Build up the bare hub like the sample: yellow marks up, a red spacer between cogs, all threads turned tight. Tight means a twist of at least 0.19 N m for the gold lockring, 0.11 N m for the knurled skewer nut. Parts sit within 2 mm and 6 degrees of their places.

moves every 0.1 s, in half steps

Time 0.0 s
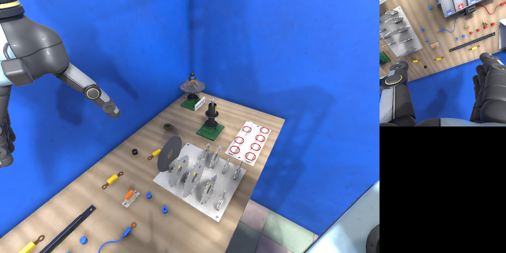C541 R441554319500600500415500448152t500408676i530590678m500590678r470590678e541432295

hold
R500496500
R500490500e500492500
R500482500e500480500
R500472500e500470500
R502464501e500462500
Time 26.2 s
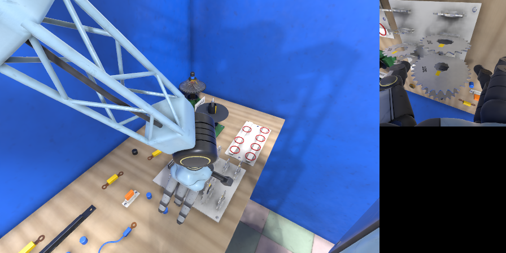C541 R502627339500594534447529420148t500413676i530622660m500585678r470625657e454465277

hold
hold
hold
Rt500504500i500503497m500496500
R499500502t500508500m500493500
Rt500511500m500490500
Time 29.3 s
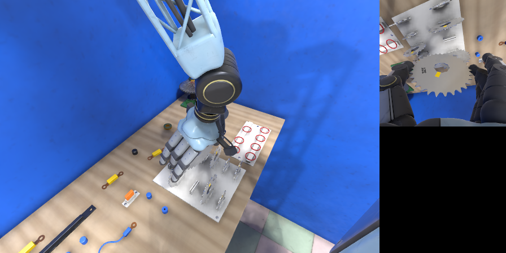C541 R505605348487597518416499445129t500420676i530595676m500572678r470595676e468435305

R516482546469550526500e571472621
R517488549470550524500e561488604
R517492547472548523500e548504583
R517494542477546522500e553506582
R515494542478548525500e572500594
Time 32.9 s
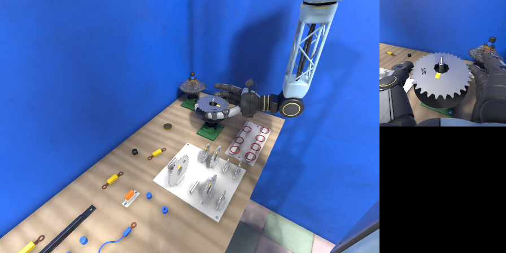C541 R526610417406520529529500596129t500420676i530595676m500572678r470595676e581482388

R498502499
R498504499
hold
hold
hold
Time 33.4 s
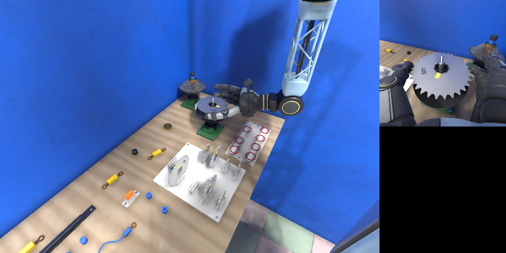C541 R525611417407523528529500596129t500420676i530595676m500572678r470595676e580481388

hold
hold
hold
R501500498
hold
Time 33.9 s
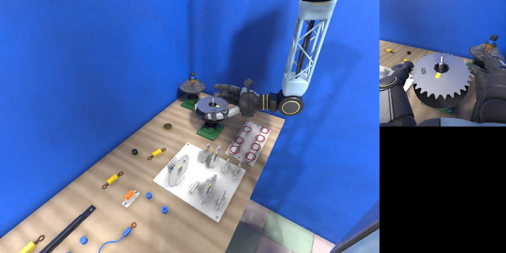C541 R525611417407523528529500596129t500420676i530595676m500572678r470595676e580481388

R500500500
hold
hold
R500500500
hold
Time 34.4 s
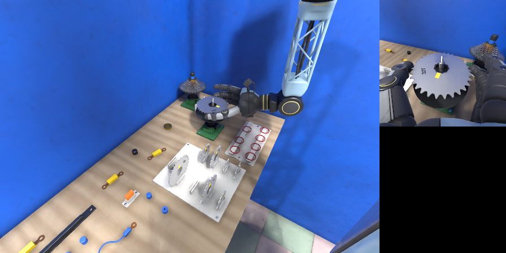C541 R525611417407523528529500596129t500420676i530595676m500572678r470595676e580481388

R500502500
hold
hold
hold
R501500498
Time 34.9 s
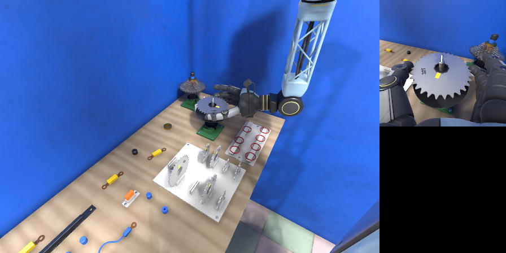C541 R525612417407523528529500596129t500420676i530595676m500572678r470595676e580481388

R501504498
R500508500
R500510500
R500510500
R500510500
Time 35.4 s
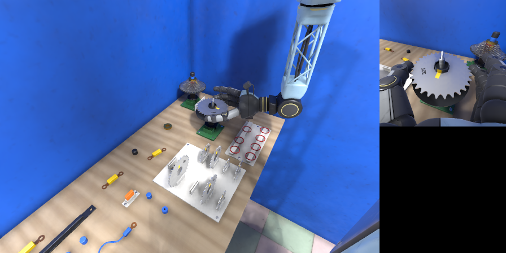C541 R525614417407523528529500596129t500420676i530595676m500572678r470595676e580483388

R500512500
R501512498
R501510498
R500510500
R500510500
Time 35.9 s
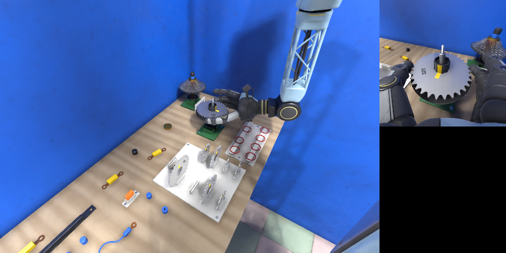C541 R525617417407523528529500596129t500420676i530595676m500572678r470595676e580486388

hold
hold
hold
R498500499t500505501m500494501
Rt500500501m500500501
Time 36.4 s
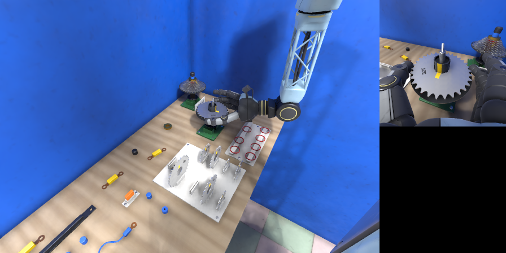C541 R525618417407523528529500596129t500420676i530595676m500573678r470595676e580487388

R500500500t500499500m500501500
Rt500499500
Rt500498500i500502499m500502500r500502499
Rt500494500i500514492m500508500r500514492
Rt500493500i500517491m500510500r500520488
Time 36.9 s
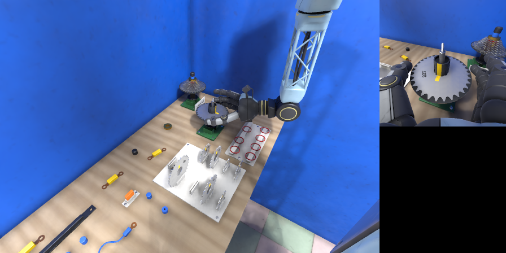C541 R525618417407523528529500596139t500416676i530602673m500578679r470602673e580487388

Ri500517490r500520487
Rt500498500i500514490r500515489
Rt500501500i500513490r500511492
Rt500502500i500510492r500508494
hold
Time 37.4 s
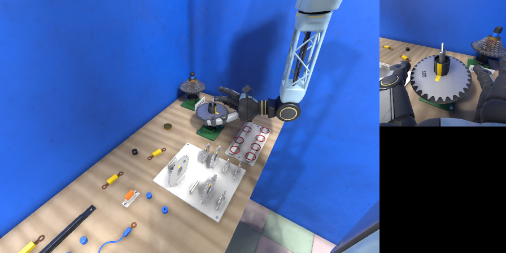C541 R525618417407523528529500596146t500414676i530623659m500584678r470624658e580487388

Ri500503498
hold
hold
R500482500t500503500m500497500
R502460499t500506500m500494500
R516436496502500494500t500509500m500491500
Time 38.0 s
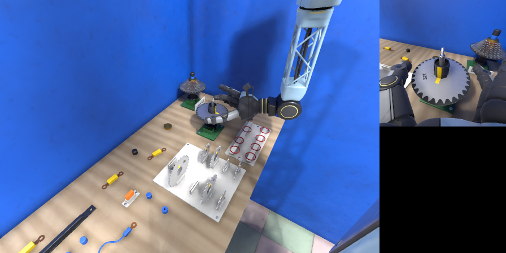C541 R525614417407523529529500596140t500417676i530625657m500580679r470625657e580483388

R533432489501498488500t500510500m500490500
R553454482503494470500t500508499m500490499
R567490476504492451500t500506499m500489499
R569516477503488440500t500506500m500489500
R565530477502486438500t500506500m500489500
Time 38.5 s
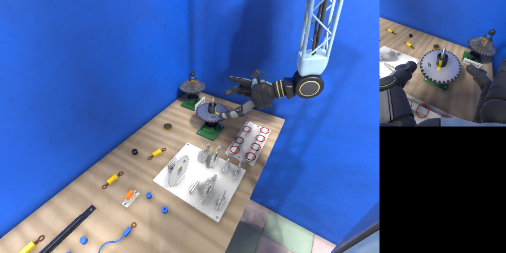C541 R539607412417550526523489597112t500428676i530625657m500564678r470625657e573460386

R562536481502484436500t500507500m500489500e403446482
R560538480500482435500t500508500m500489500e390458478
R558538480498478435500t500509500m500489500
R560538480496478436500t500509500m500488495
R560538480493476438500t500509500m500488490
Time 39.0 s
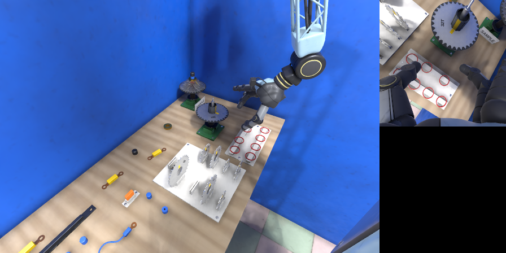C541 R555617407451586514499483599085t500439676i530625657m500547677r470625657e548451381

R560538480491476437500t500509500m500489485
R560542480489476438500t500509500m500496493
R558546480490476443500t500509498m500497493
R553550484492482456500t500510493
R543550488496488472500t500511488
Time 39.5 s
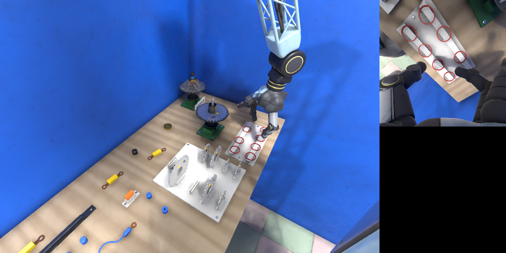C541 R571628401494600501474497597060t500452674i530625657m500536662r470625657e525459375

R529544492t500511486m500501500
R513534498499498496500t500506497i500499501m500496499r500499501
R504520499499500498500t500498501i500500499m500500499r500500499
Rt500499498m500500499
Rt500501497i500500499m500500499r500501499
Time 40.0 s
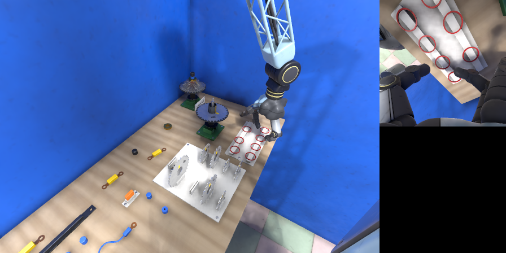C541 R575636400500600500472500596051t500460665i530622659m500535661r470622660e523466375

Rt500502499i500501499m500496499r500501499
R500502500t500501497i500504496m500501501r500504496
R500512500t500500498r500505496e494512498
R500524500
R500532500t500500499
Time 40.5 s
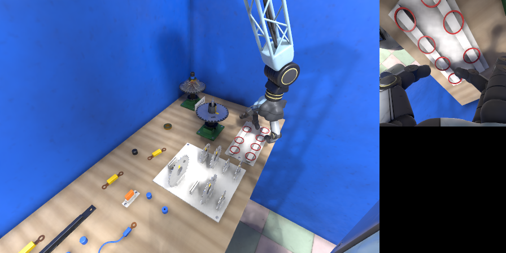C541 R575638400500600500472500596049t500463660i530619662m500535662r470623658e523469375

R501534502r500501499
R499530502
R498522499i500505496
R498510499
hold
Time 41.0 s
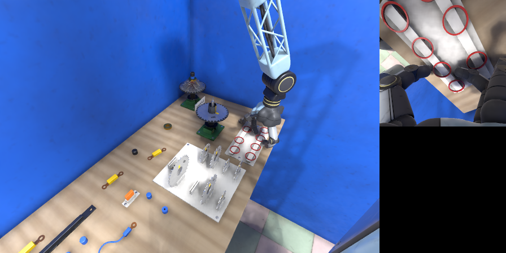C541 R575645400500600499472501596049t500463660i530621660m500535662r470625657e524475376

Ri500504496
hold
Rt500501498i500502498m500498498
R499500502t500505498m500495498
R501500502
Rm500496500
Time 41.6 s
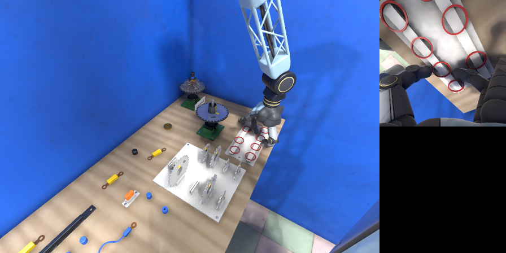C541 R575645401500600500472500596042t500466658i530622660m500531660r470625657e524475376

Rm500495500
Rt500504500m500495500
Rt500506500m500495500
Rt500505500m500495500
Rt500499500m500499500
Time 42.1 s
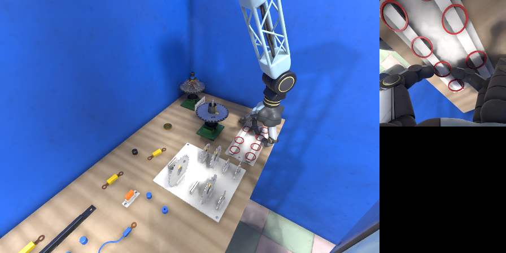C541 R575644401500600500472500596033t500470658i530622660m500527661r470625657e524475376

Rt500500499i500501499m500496498r500497503
Rt500501499i500497503m500495497r500493506
Rt500503499i500494505m500494498r500493506
Ri500493505m500496499r500492506
Ri500494505r500492506
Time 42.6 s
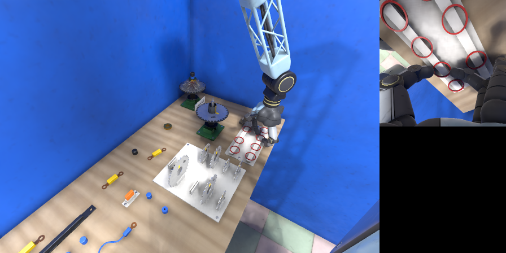C541 R575644401500600500472500596032t500470658i530615665m500525659r470616664e524475376

Ri500495504r500492506
Ri500494504r500492505
Ri500497502r500494504
hold
Ri500504497r500494503
R501498498
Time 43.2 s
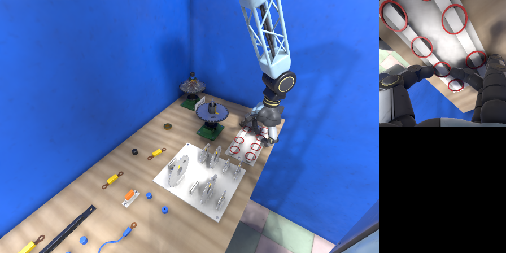C541 R575644401500600500472500596032t500470658i530607671m500525659r470609669e524475376

R501480498
R501456498i500504497m500496499r500493504
R498424499500496500500r500493504
R498402499500488500500
R499384502500474500500
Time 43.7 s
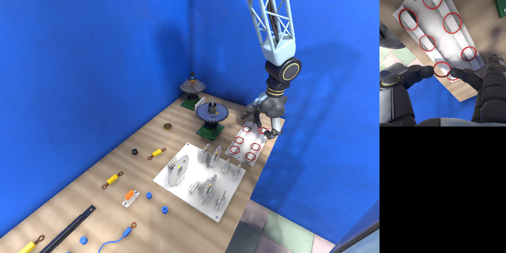C541 R575631401500600500469500595032t500470658i530606672m500525660r470601673e522462374

R502376501498460499500
R500372500498450499500e480400463
R496374501498444499500e478400456
R474382509498442499500e470406447
R449398516498442499500
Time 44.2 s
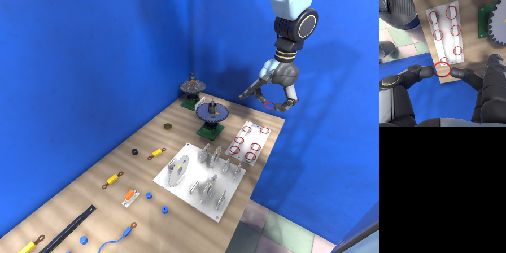C541 R573599401500600500432500573032t500470658i530606672m500525660r470600674e518435364

R415432527498442499500
R390466534498442499500
R378490539498442499500
R377500541500444500500
R378506539500444500500
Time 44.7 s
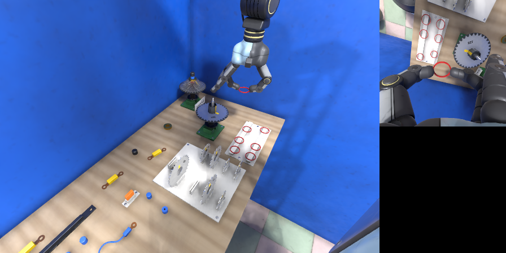C541 R546590410500600500405500530032t500470658i530606672m500525660r470600674e504430352

R380512538500448500500
R399536531499460502500
R422562523501472502500
R458574515
R481570507502496501500e501550523
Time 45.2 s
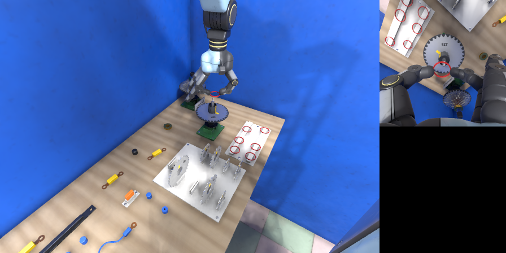C541 R523600417500600499400500498032t500470658i530606672m500525660r470600674e495442349

R498556501e510536524
R502538501e508526517
R502520501
hold
hold
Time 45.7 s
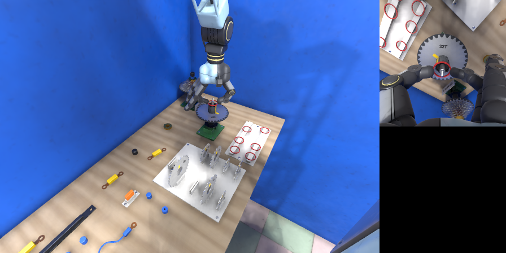C541 R522609417500600500400500498032t500470658i530606672m500525660r470600674e496448352

hold
hold
hold
R501502498
R499506498
R499510498
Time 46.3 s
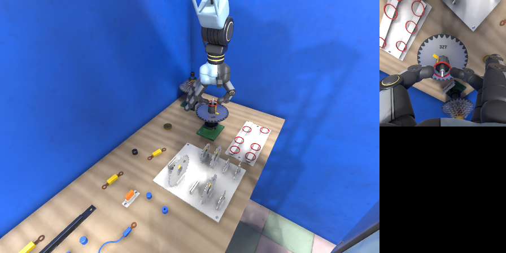C541 R522610417500600500400500498032t500470658i530606672m500525660r470600674e496448353

R498508499
R500504500501500502500
R500502500
hold
hold
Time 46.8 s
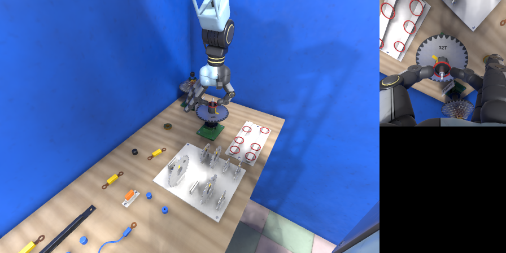C541 R522611417499600500400499498032t500470658i530606672m500525660r470600674e497449353

R500500500
hold
R502502501
hold
R501502498
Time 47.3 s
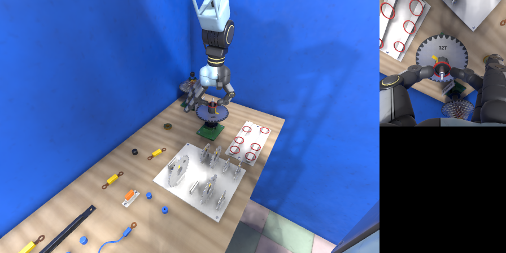C541 R522611417499600500400499498032t500470658i530606672m500525660r470600674e497449354

R500506500
R500510500
R500512500
R500512500
R500512500
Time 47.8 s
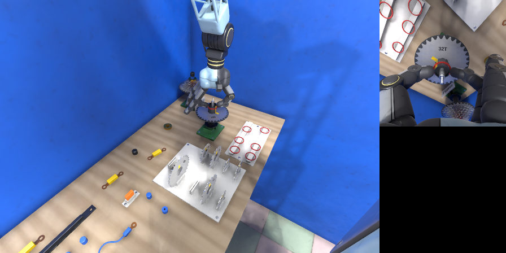C541 R522614417499600500400499498032t500470658i530606672m500525660r470600674e497451354

R500512500
R500512500
R500512500
R500512500
R500512500
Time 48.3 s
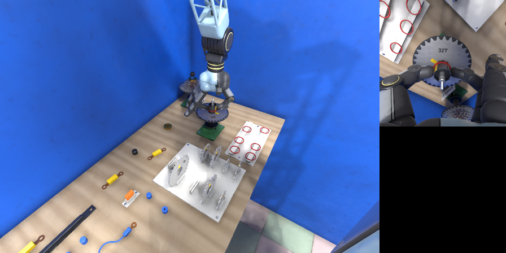C541 R522617417499600500400499498032t500470658i530606672m500525660r470600674e497453355

R500512500
R500512500
hold
hold
hold
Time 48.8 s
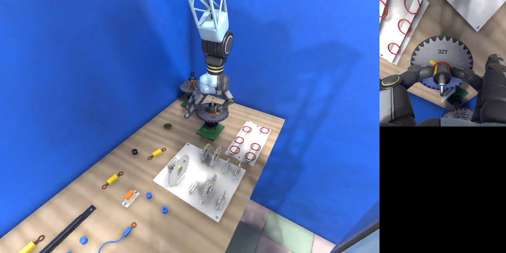C541 R522619417499600500400499498032t500470658i530606672m500525660r470600674e497455356

Rt500502499i500503498m500498500
Rt500501500i500501500m500499500
Rt500499500m500501500
hold
Rt500498500i500499500m500502500
